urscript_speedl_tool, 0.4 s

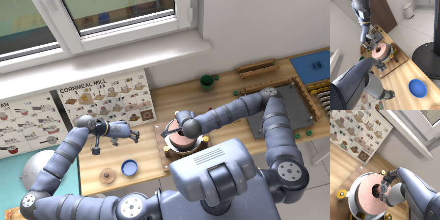R -23 1121 518, 0 100 0, -22 0 98, 24, tips 13 28 123, 24 67 125, 6 66 124, -10 43 56, -22 42 51. L -268 1095 448, 0 100 0, -98 0 -21, 70, tips 15 -4 125, 23 -90 126, 7 -89 126, -10 -40 66, -21 -39 60. Base. Camera 1307, -8 88 48, 100 9 0

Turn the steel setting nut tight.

speedl(in_tool([0.000, 0.000, 0.000, 0.00, 0.00, 0.00]), a=5) # right
rq_move(153) # right
set_thumb([0.001, -0.020, 0.001]) # right
set_index([0.000, 0.009, 0.003]) # right
set_middle([0.000, 0.021, 0.002]) # right
set_ring([0.000, -0.005, 0.016]) # right
set_little([0.000, -0.005, 0.011]) # right
speedl(in_tool([0.000, 0.000, 0.000, 0.00, 0.00, 0.00]), a=5) # left
rq_move(69) # left
set_thumb([0.000, 0.000, 0.000]) # left
set_index([0.000, 0.000, 0.000]) # left
set_middle([0.000, 0.000, 0.000]) # left
set_ring([0.000, 0.000, 0.000]) # left
set_little([0.000, 0.000, 0.000]) # left
set_base([0.000, 0.000, 0.000])
